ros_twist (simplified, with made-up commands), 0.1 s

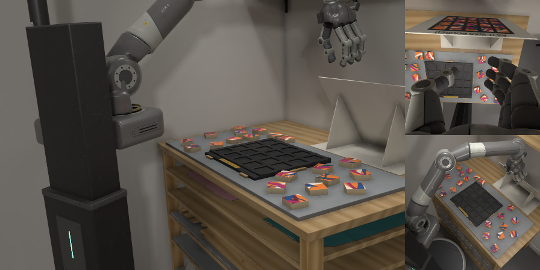R 608 -447 356, 17 -8 -98, -44 -90 -1, 61, tips 0 -43 176, 30 41 178, 0 41 178, -30 41 178. Base. Camera -777 -997 482, 75 62 -24, 62 -78 -6

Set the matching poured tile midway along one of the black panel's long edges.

twist: {linear: {x: -0.042, y: -0.004, z: -0.024}, angular: {x: 0.00, y: 0.00, z: 0.00}}
gripper: {position: 0.062}
thumb: {thumb_x: 0.000, thumb_y: 0.000, thumb_z: 0.000}
index: {index_x: 0.000, index_y: 0.000, index_z: 0.000}
middle: {middle_x: 0.000, middle_y: 0.000, middle_z: 0.000}
ring: {ring_x: 0.000, ring_y: 0.000, ring_z: 0.000}
cmd_vel: {linear: {x: 0.000, y: 0.000}, angular: {z: 0.00}}
